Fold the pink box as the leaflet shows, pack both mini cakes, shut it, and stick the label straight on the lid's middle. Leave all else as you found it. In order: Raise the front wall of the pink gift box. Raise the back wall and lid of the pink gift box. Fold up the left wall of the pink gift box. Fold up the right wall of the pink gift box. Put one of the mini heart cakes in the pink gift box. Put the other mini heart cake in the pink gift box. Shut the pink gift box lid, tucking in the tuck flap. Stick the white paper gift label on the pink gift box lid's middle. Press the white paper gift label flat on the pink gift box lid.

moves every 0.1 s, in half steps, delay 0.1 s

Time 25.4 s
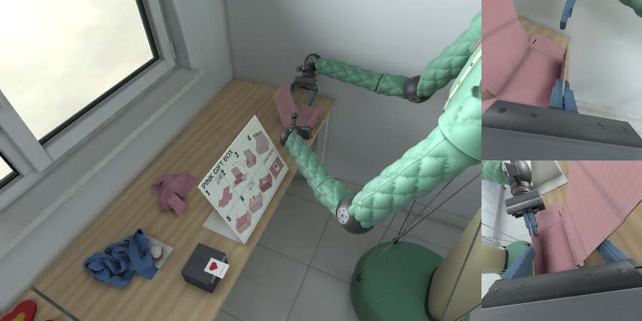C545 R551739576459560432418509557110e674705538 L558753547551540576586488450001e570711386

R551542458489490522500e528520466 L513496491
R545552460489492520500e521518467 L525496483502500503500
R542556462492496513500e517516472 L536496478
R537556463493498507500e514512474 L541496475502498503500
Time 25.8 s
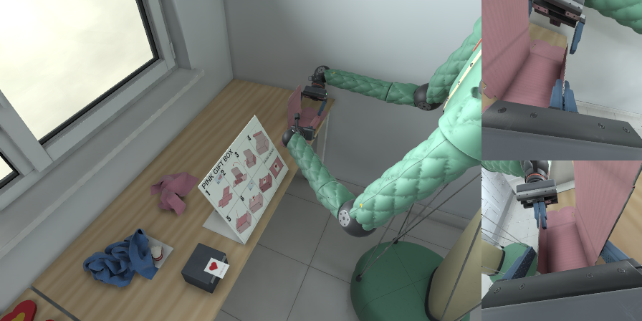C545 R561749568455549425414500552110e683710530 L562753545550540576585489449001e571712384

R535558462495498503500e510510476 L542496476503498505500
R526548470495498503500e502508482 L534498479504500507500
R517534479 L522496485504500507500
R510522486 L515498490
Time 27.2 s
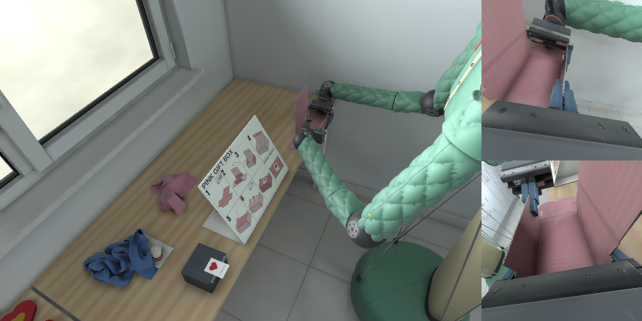C545 R568762560454544422414500550110e688713523 L571753540548541578586496449001e575714375

hold
L501498497
L496494491
L490488478e485494488
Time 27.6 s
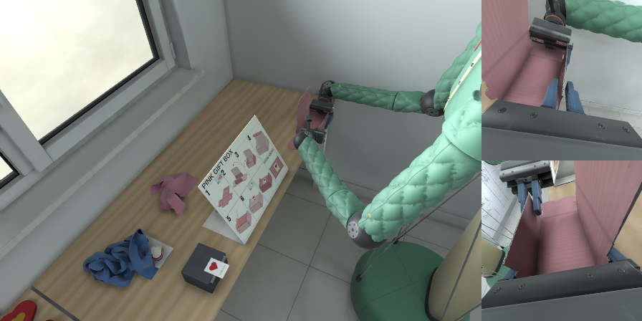C545 R568762560455544423414500550105e688713523 L571753540548541578586496450016e575714375

L480478460501500502500
L470472445
L474474440501494502500
L486486444501484502500
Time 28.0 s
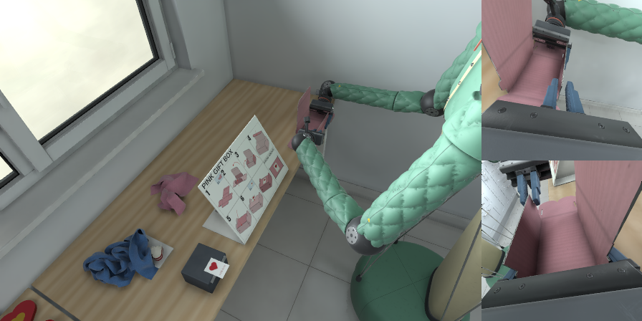C545 R568762560455544423414500550105e688713523 L567750533547541578586497450016e572713368

L505500453501472502500
L515508461501466504500
L521516464501462504500
L521516464499460503500
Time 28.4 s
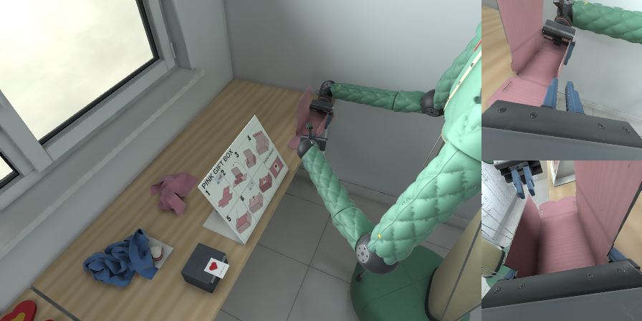C545 R568762560455544423414500550105e688713523 L566749523533542585594498465016e579715355

L516518467499460503500
L510522472497460502500
L502526474494460502500
L495526479493460500500
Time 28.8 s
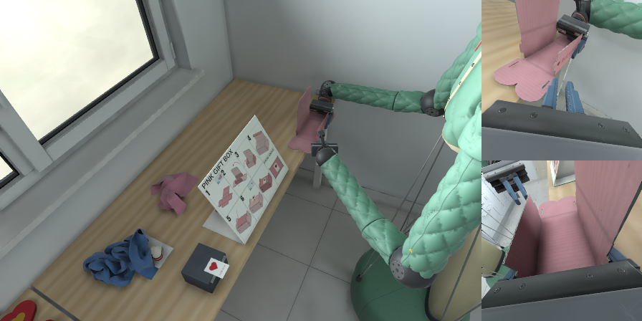C545 R568762560455544423414500550105e688713523 L569754517507543590600500492016e603720347

L494532480492460498500
L494536480492462498500
L493548483493470500500e607498548
L493562490496482501500
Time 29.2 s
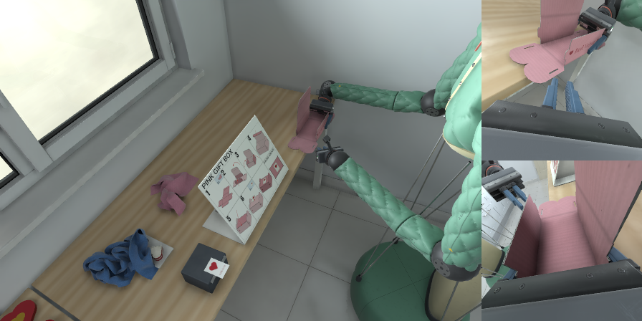C545 R568762561455544423414500550105e688713523 L568760513484548586598500518016e634722353

L482560505498492501500
L466540521
L456512528500498500500
L459482528
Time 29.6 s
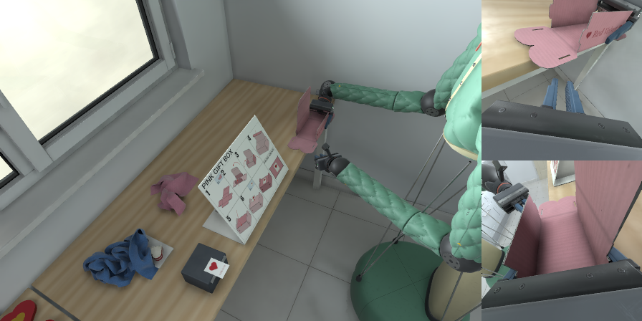C545 R568762560455544423414500550105e688713523 L564771514477549584596500526016e637723359

L471458522e483504531
L488444511e502500525
L499436506e534498535
L507434510e548494545
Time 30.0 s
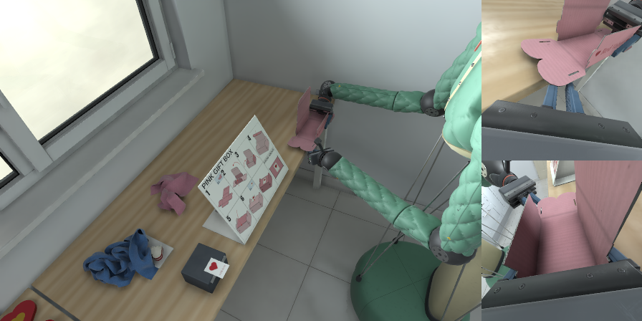C545 R568762561455544423414500550105e688713523 L558765518477550584596500527016e635723364

R501498497500500500500 L507446517e532496544
R501500497 L502452525e514498541
L499464530e502500542
L497474531e496498541
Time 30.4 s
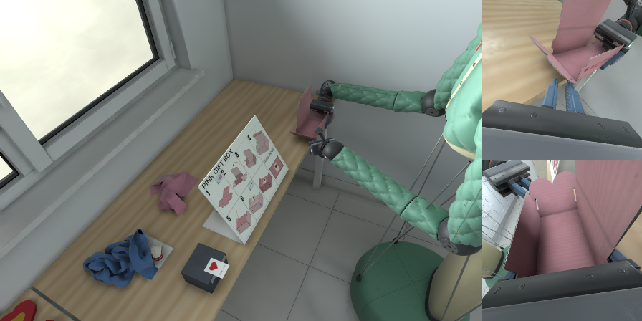C545 R568762561454544423414500551105e688713523 L559754522477550584596500527016e643722372

L497482528e494498538
L502488525e496498534
L506492520e495500525
L506494515e486500515
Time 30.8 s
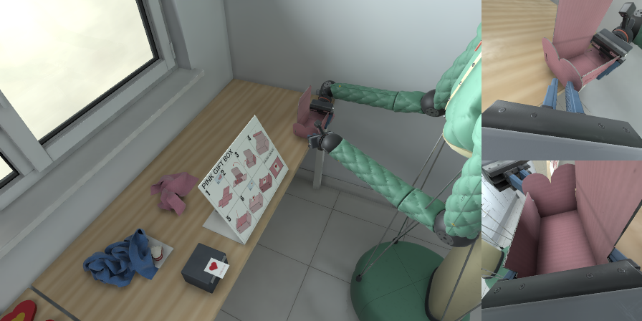C545 R568762561454544423414500551106e688714523 L559751528477550584596500527016e643722378

L504496509e481502508
L502498503e486500507
L501498502e491500508
hold
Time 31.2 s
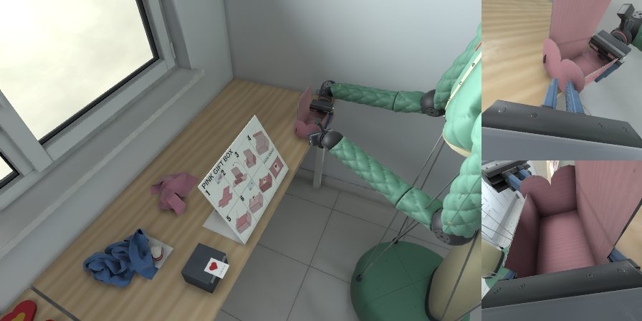C545 R568762561454544423414500551105e688713523 L560750531477550584596500527016e641722379

hold
R501496497500500500500
hold
hold
hold
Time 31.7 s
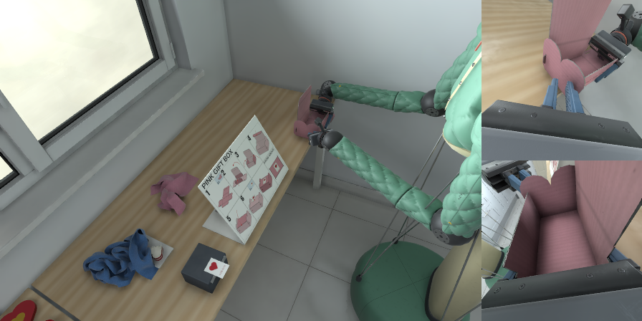C545 R568762561454544423414500551105e688713523 L560750531477550584596500527016e641722379

R501496497
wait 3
R501496497500500500505
hold
hold
R503494501502500499500 L499492491
